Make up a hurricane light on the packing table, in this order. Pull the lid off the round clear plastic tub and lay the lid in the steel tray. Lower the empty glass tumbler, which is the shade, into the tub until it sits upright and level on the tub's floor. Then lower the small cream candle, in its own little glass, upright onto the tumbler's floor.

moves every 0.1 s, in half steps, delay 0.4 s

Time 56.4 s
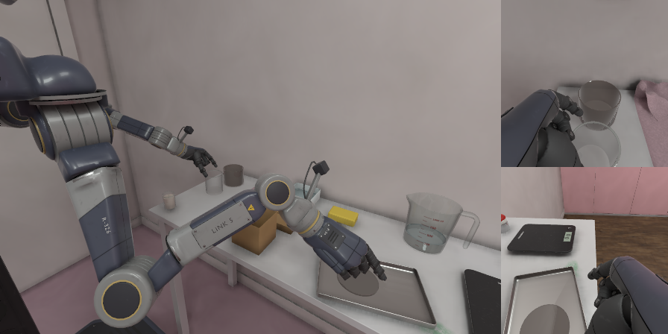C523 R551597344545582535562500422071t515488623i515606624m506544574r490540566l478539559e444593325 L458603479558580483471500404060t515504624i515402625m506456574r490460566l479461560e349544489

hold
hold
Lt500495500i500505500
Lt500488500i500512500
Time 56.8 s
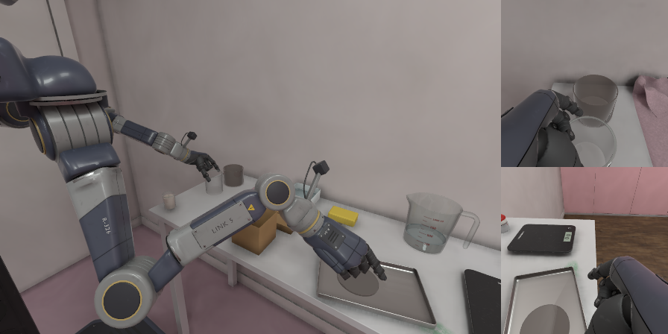C523 R551597344545582535562500422071t515488623i515606624m506544574r490540566l478539559e444593325 L460608479558580483472500404060t515504624i515402625m506456574r490460566l479461560e351548487

Lt500492501i500508501l500500499
Lt500499500i500502500l501500500
Lt500494500i500506500
Lt500481499i501520499m500500497r500500498l500499498
Lt501469497i502531497r500500497l500500497
Lt502467496i503533495m500500497
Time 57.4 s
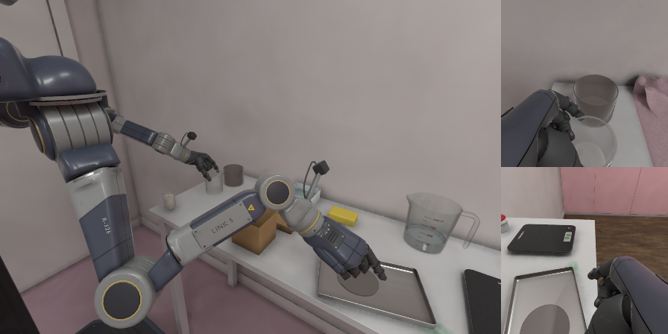C523 R551597344545582535562500422071t515488623i515606624m506544574r490540566l478539559e444593325 L460608479558580483472500404048t515497625i515411625m506456574r490460566l479461560e351548487

L498496501t502466495i503533494m500500497r500500497l501499497
L498486501m500500497r500500497l501499498
L497470499m500500497l501499498
L497452499i503533495m500500497r500500497l500500498e500470506
L497438499e501458508
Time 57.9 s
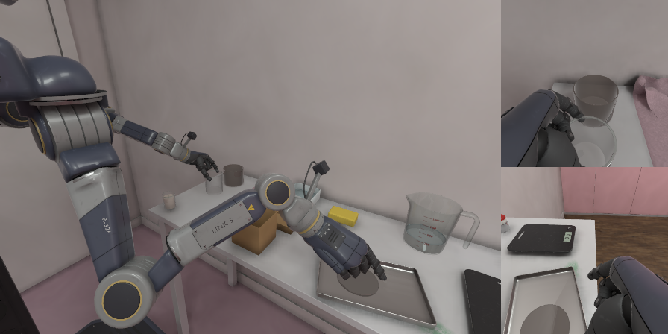C523 R551597344545582535562500422071t515488623i515606624m506544574r490540566l478539559e444593325 L460608479558580483472500404045t515495625i515413626m506456571r490460563l479461557e351548487

L498422501t503467496i502532495m500500497r500499497l500500498e501450508
L501416504e500450506
L521430524500500500500m500500497r500499498l500499498e509460501
L543452548e526468495
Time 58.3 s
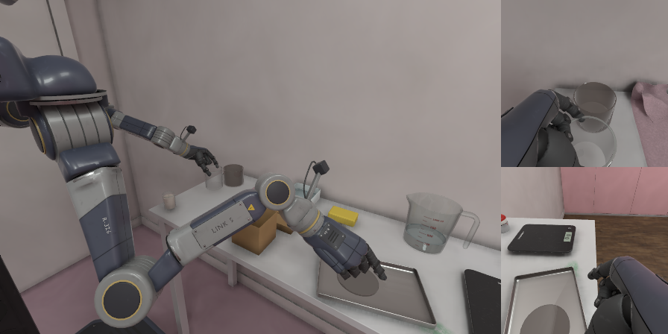C523 R551597344545582535562500422071t515488623i515606624m506544574r490540566l478539559e444593325 L460600479558580483472500404045t514495625i516413625m506456567r490460560l479460554e351545488

L556476561e535488490
Re502502499 L556492563i504532495m500499499r499499499l500499499e540500488
L549500555e540504486
L540500545e533508486
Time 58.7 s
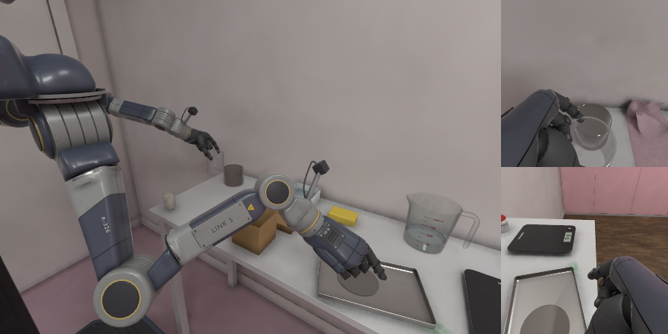C523 R551597344545582535562499422071t515488623i515606624m506544574r490540566l478539559e444592325 L464585483558580483472500404045t515495625i514413625m506456564r490459557l479459552e352535489

L529496534e529504487
L518500526e522506490
L509500514e513504493
Le509500497
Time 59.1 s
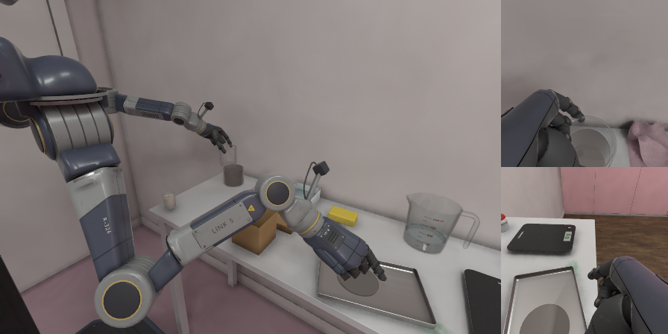C523 R551597344545582535562500422071t515488623i515606624m506544574r490540566l478539559e444593325 L476583495557580483472500404045t515495625i515413625m506455563r490458556l478458551e360533487

hold
hold
L493512498
L491530499
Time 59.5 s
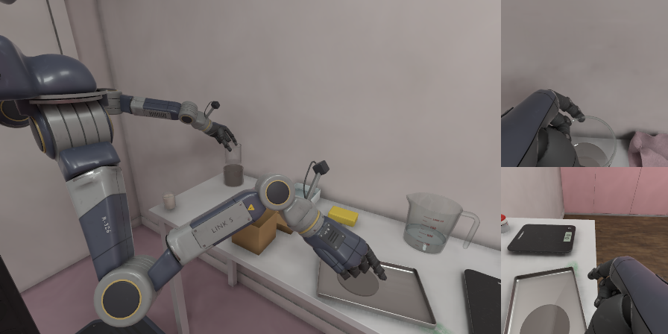C523 R551597344545582535562500422071t515488623i515606624m506544574r490540566l478539559e444592325 L480584500558580483472500404045t515495625i515413625m506455563r490458556l478458551e364534485

L494544500
L496552501e506530494
L497554499e510526492
L497550499e512526492
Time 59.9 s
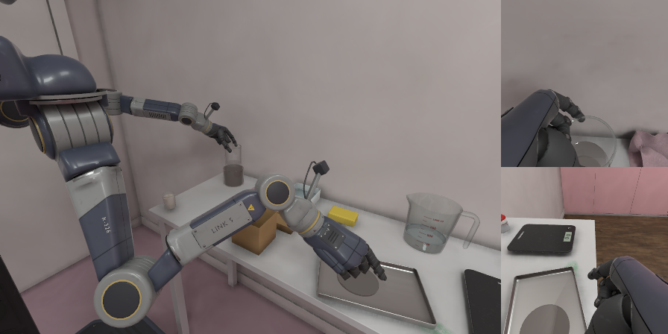C523 R551597344545582535562500422071t515488623i515606624m506544574r490540566l478539559e444593325 L480586500558580483472500404045t515495625i515413625m506455563r490458556l478458551e364534485

L497540499e506526492
L497530499e508520493
L496522499e509512495
L496516499
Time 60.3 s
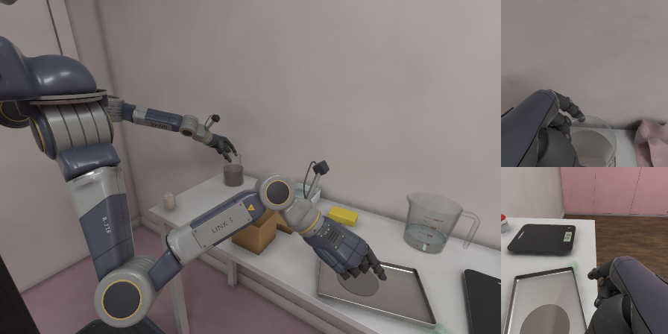C523 R551597344545582535562500422071t515488623i515606624m506544574r490540566l478539559e444593325 L480598500558580483472500404045t515495625i515413625m506455563r490458556l478458551e365540484

L496512499
L497512499
L497506499
hold
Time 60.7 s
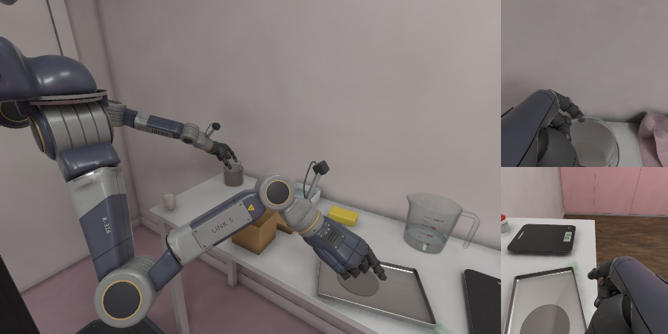C523 R551597344545582535562500422071t515488623i515606624m506544574r490540566l478539559e444593325 L480605500558580483472500404045t515495625i515413625m506455563r490458556l478458551e366544483

hold
Lt502475498i501525498r500499500
Lt500491500i500509500
Lt500501500i500499500r500501500
Lt500502500i501498500r500501500
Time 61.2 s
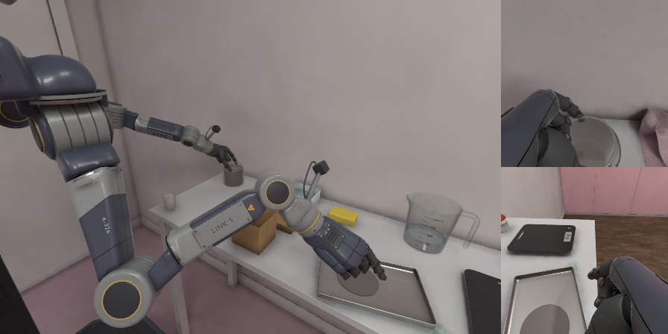C523 R551597344545582535562500422071t515488623i515606624m506544574r490540566l478539559e444593325 L480607500558580483472500404046t515495625i515413625m506455563r490458556l478458551e366546482

Lt500503500i500497500
Lt500504500i500496500
Lt500507500i500492500m500501505r500500503l500502504
Lm500501506r500501503l500501503
Lt500503500i500496500m500500506r500501507l501502506
Lm500500506l501501503
L497496499m500500505
L496484499m500501504r500500502l500500502
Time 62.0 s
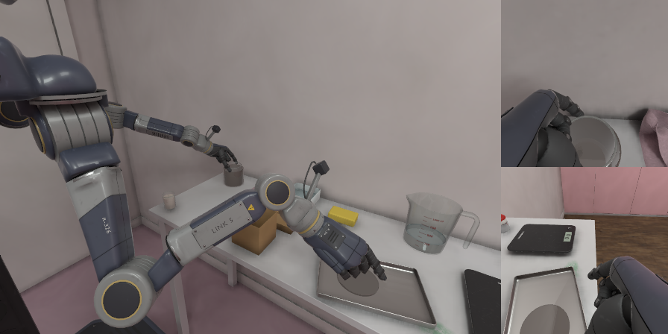C523 R551597344545582535562500422071t515488623i515606624m506544574r490540566l478539559e444593325 L480607500558580483472500404057t515502625i515404625m506456565r490459558l478459552e366546482

L494468500r500500502l501501502
L492452501m500500501r500500502l500500502
L486442497r500500502l500500502e486466514
L472446480506506504500l500500501e474462518
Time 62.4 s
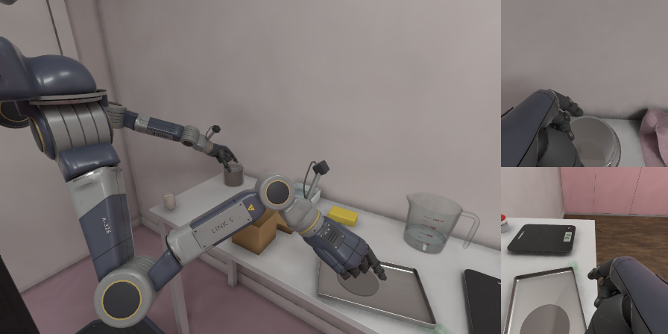C523 R551597344545582535562500422071t515488623i515606624m506544574r490540566l478539559e444593325 L480606500558580483472500404060t515504625i515402625m506456572r490460563l478461556e366546482

L457458462512514510500e466462518
L450474454514516510500e464470517
L453486457512514510500e469476513
L472494474506510506500e487484507
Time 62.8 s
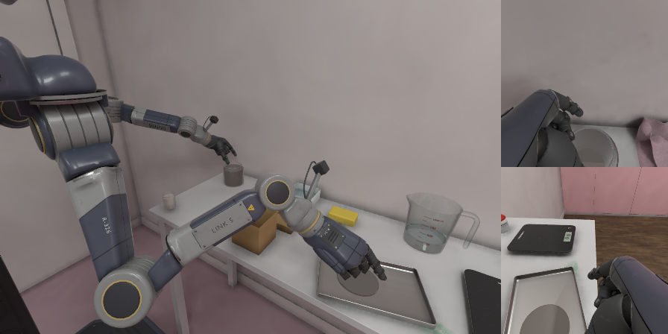C523 R551597344545582535562500422071t515488623i515606624m506544574r490540566l478539559e444593325 L477596499557580484471501404059t515504625i515402625m506457574r490460566l478461559e364541484

L490496491503504501500e494496502
Le502502499
hold
hold
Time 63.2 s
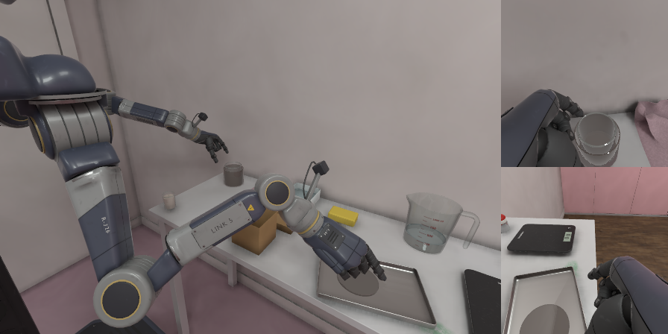C523 R551597344545582535562500422071t515488623i515606624m506544574r490540566l478539559e444593325 L468591490550586486461507408059t515504625i515402625m506456574r490460566l478461559e356534488

hold
hold
L497500499
L499500498
